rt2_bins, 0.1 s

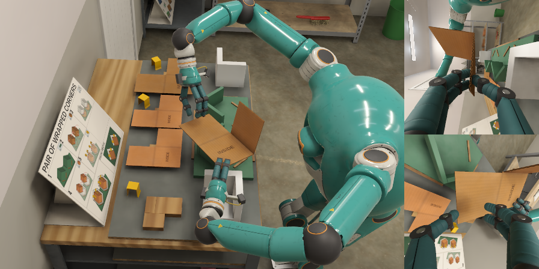R 519 -126 244, -10 55 -83, -45 71 53, 46, tips 0 -32 145, 12 31 146, -12 30 146. L 461 88 222, -34 -94 0, 0 0 -100, 0, tips 0 7 145, 12 -7 146, -12 -6 146. Base. Camera 687 930 1228, -13 -69 -71, -99 15 4

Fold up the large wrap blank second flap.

0 127 130 120 132 130 128 158 128 128 128 128 128 128 128 128 128 128 128 128 128 128 128 255 128 128 128 128 128 128 128 128 128 128 128 128
